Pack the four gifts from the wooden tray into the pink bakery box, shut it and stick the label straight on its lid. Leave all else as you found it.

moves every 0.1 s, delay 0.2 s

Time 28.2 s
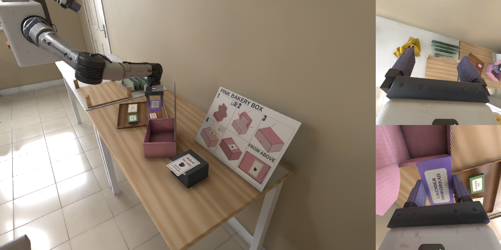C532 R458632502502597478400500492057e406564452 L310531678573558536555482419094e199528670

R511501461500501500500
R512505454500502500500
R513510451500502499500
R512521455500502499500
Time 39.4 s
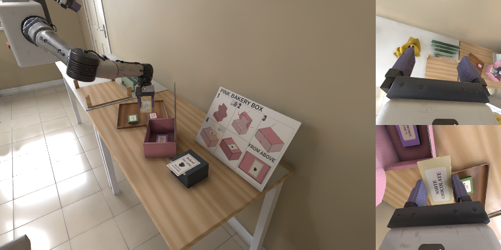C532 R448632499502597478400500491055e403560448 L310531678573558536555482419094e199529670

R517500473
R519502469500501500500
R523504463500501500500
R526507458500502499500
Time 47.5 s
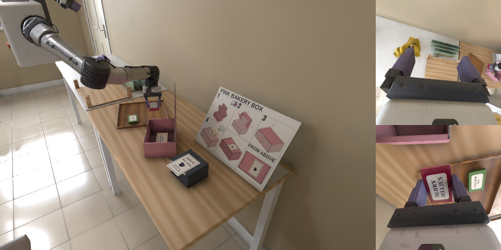C532 R455637511504598478402500482054e407570457 L310531678573558536555482419094e199528670

R513491457500504500500
R514494454499504500500
R515497450499504500500
R516503450500504500500
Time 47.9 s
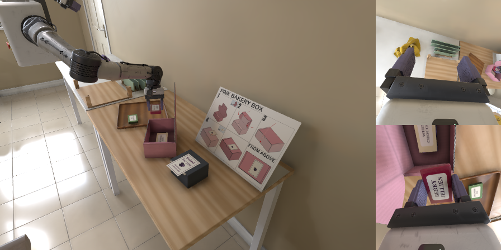C532 R460633492503597478401500488054e403561449 L310531678573558536555482419094e199528670

R515512451500505500500
R512526460500505500500
R508540473
R503546487499502499500
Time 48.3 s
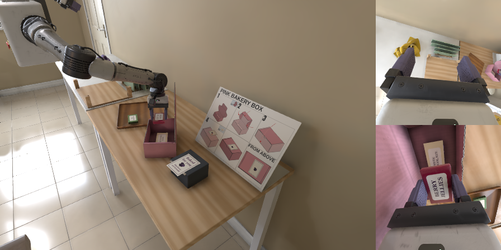C532 R467638472501598478400500495054e401559446 L310531678573558536555482419094e199528670

R500542496
R500532500500500500500e504517511
R500522501
R501512501500500500517
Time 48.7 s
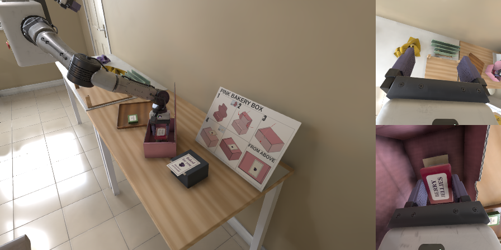C532 R467655468500597477400500497054e403568451 L310531678573558537555482419094e199528670

hold
hold
hold
hold
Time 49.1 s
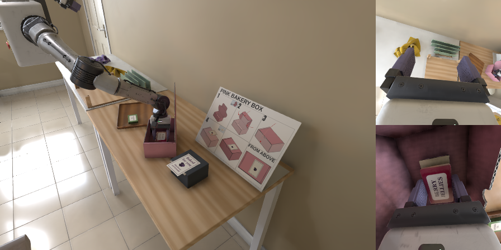C532 R468658468500597477400500497064e403570452 L310531678573558536555482419094e199528670

hold
R500501500
hold
hold
hold
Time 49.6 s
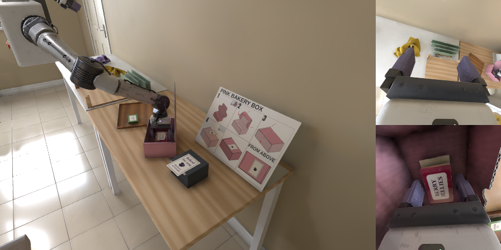C532 R468658468500597477400500497071e403570452 L310531678573558536555482419094e199528670

R500490500
R500477501
R500462500
R498454502
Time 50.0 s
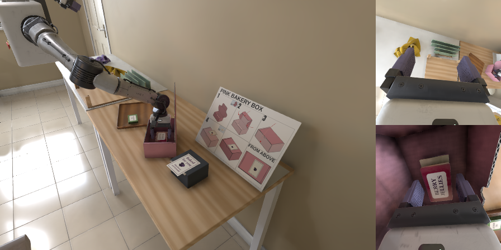C532 R468654468500597477400500497071e403567451 L310531678573558537555482419094e199528670

R490455511500498500500
R481461522500496500503
R473473532501496500500
R469484537501496500500
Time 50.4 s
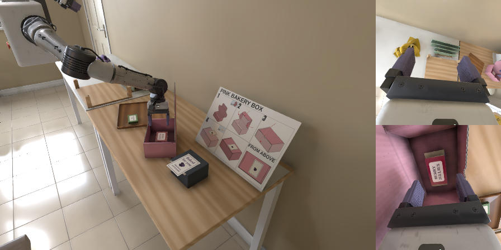C532 R464636473502597477400500494071e400555444 L310531678573558536555482419094e199528670

R466493539500496501500
R466498538500496501500
R469502535500496501500
R473504532500497501500
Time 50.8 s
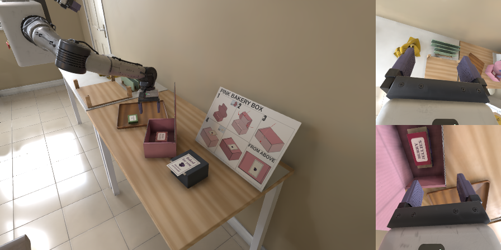C532 R450631489503597478401501488074e399552443 L310531678573558537555482419094e199528670

R475505529500497501503
R476506528500497500504
R474509530500497500500
R471512533500497500500
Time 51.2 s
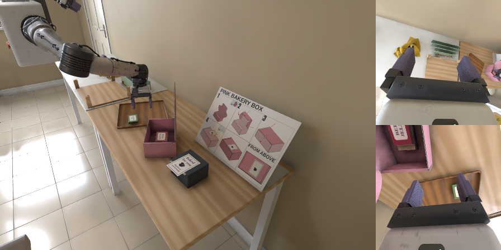C532 R439633502504597478401500483078e401557445 L310531678573558537555482419094e199528670

R470517535500496500500
R470521535500496500500
R473527532501496501500e506531520
R477530527500496501503e505529520
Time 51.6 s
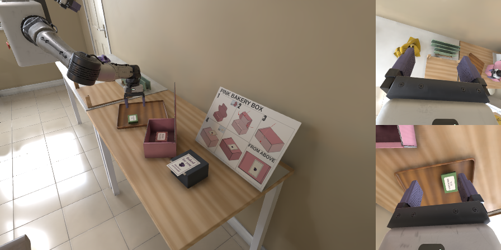C532 R425641518505597478403500477078e403569452 L310531678573558537555482419094e199528670

R485526517500497500500
R492518509
R497509503
hold
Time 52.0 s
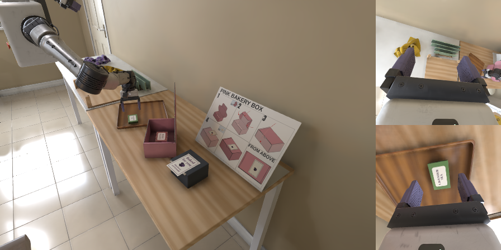C532 R419650524506597478403500474080e404578458 L310531678573558537555482419094e199528670

hold
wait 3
R500509500
R500518500
R499525500
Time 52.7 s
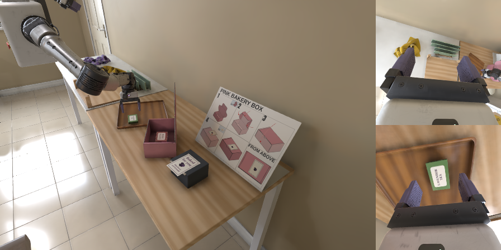C532 R419651524506597478403500474081e404579458 L310531678573558536555482419094e199528670

R500526501
R500523500
R500517501
R500509500
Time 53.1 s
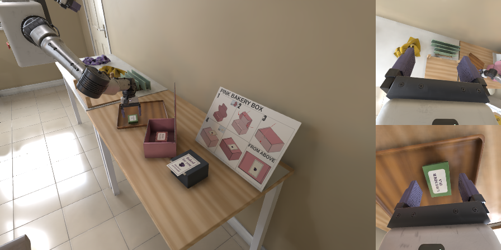C532 R419661524506597478403500474081e403585461 L310531678573558537555482419094e199528670

hold
hold
R500500500500500500465
hold
hold
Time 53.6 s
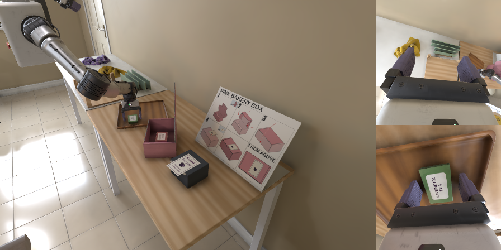C532 R419665525506597478403500474081e403586461 L310531678573558536555482419094e199528670

hold
hold
hold
hold
hold
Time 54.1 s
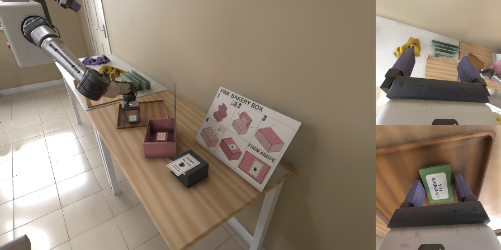C532 R419665525506597478403500474057e403586461 L310531678573558537555482419094e199528670

hold
hold
R500498500500500500492
R500489500
R500479500
